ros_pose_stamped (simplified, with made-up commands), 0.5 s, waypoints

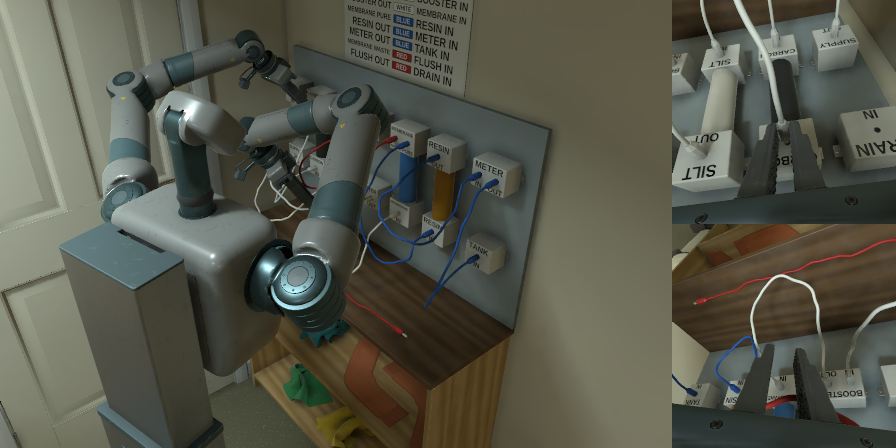R 522 121 280, 42 -40 -81, 69 72 0, 24. L 778 350 439, 62 -18 -76, 28 96 0, 15. Base. Camera -527 -753 1042, 68 52 -52, 59 -80 -2
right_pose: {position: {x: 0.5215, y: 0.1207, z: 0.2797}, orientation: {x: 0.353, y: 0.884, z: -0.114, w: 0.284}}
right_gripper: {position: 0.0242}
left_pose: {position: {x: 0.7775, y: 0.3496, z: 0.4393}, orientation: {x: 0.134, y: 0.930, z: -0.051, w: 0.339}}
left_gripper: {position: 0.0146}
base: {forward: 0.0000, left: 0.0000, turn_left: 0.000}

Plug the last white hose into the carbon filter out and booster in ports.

right_pose: {position: {x: 0.5212, y: 0.1208, z: 0.2799}, orientation: {x: 0.353, y: 0.884, z: -0.114, w: 0.284}}
left_pose: {position: {x: 0.7929, y: 0.3454, z: 0.4402}, orientation: {x: 0.133, y: 0.929, z: -0.050, w: 0.343}}
left_gripper: {position: 0.0003}
base: {forward: -0.0001, left: 0.0000, turn_left: 0.000}
